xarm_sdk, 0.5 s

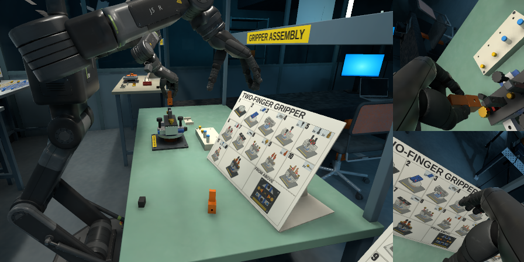R 510 -420 329, 0 0 -100, 100 0 0, 96, tips 15 -12 123, 21 106 124, 4 106 125, -13 107 122, -28 104 102. L 386 35 214, 1 31 -95, -100 1 0, 6, tips 15 -32 124, 16 -59 125, 7 -45 63, -10 -42 56, -22 -42 51. Base. Camera 296 -995 429, 19 92 -35, 98 -20 0
right.set_servo_cartesian([510.5, -420.1, 328.7, 180.0, 0.0, 90.0])
right.set_gripper_position(850)
right.move_thumb(15.0, -12.0, 123.1)
right.move_index(21.1, 105.7, 124.2)
right.move_middle(4.0, 106.2, 125.3)
right.move_ring(-12.5, 106.7, 121.6)
right.move_little(-28.1, 104.4, 102.2)
left.set_servo_cartesian([385.8, 35.2, 213.7, -179.7, 17.9, -90.7])
left.set_gripper_position(49)
left.move_thumb(15.2, -31.8, 124.2)
left.move_index(15.6, -59.5, 125.5)
left.move_middle(6.6, -45.2, 62.6)
left.move_ring(-10.4, -42.2, 55.9)
left.move_little(-21.8, -41.5, 50.9)
base.move(0.0, 0.0, 0.0)

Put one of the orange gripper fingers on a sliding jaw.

right.set_servo_cartesian([510.6, -419.2, 329.1, 180.0, 0.0, 90.0])
right.move_thumb(14.9, -11.9, 123.1)
left.set_servo_cartesian([380.4, 16.5, 209.6, -179.7, 17.7, -90.8])
left.set_gripper_position(0)
left.move_thumb(16.1, -46.8, 119.6)
left.move_index(17.9, -46.2, 120.9)
left.move_ring(-10.6, -42.5, 55.6)
left.move_little(-21.4, -41.5, 50.9)
base.move(0.0, -0.1, 0.0)
